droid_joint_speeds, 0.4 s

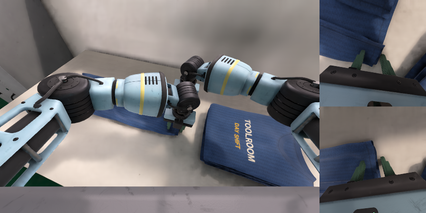R joints 105 20 -91 70 -97 77 65, 603 -111 814, 3 7 -100, -25 -96 -7, 45. L joints 108 -1 -99 82 -100 84 -109, 451 -68 814, 2 7 -100, -24 -97 -7, 45. Torso joints 405. Base. Head 0 52. Camera 188 0 1303, 62 0 -79, 0 -100 0

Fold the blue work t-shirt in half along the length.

[0.00, -0.01, 0.00, -0.03, 0.02, 0.01, -0.02, 0.64, 0.00, -0.01, 0.01, -0.02, 0.02, 0.01, -0.02, 0.66, 0.000, 0.000, 0.000, 0.000, 0.00, 0.00]
